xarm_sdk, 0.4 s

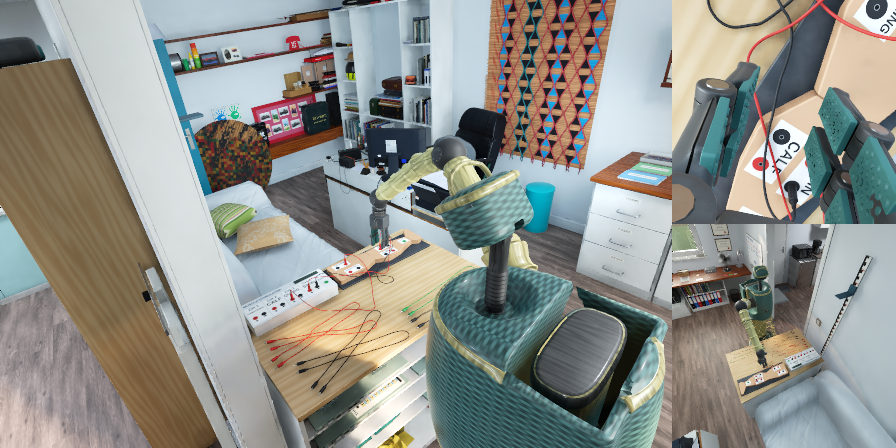R 842 -444 978, 0 8 -100, 99 14 1, 44. Base. Camera -257 654 1954, 69 -54 -48, -66 -74 -13
arm.set_servo_cartesian([842.4, -443.7, 978.0, 179.2, -4.5, 97.9])
arm.set_gripper_position(335)
base.move(0.0, 0.0, 0.0)

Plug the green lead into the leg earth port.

arm.set_servo_cartesian([762.9, -397.1, 988.3, 179.8, -21.9, 93.4])
